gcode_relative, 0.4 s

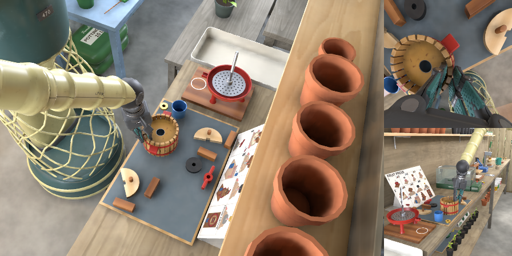R 598 -62 93, 9 11 -99, -65 -75 -14, 16. Base. Camera 962 -488 1010, -22 49 -84, 86 51 8

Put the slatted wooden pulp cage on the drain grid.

G91 G1 X0.7 Y6.1 Z17.9 A0.0 B0.0 C0.0 S0.0
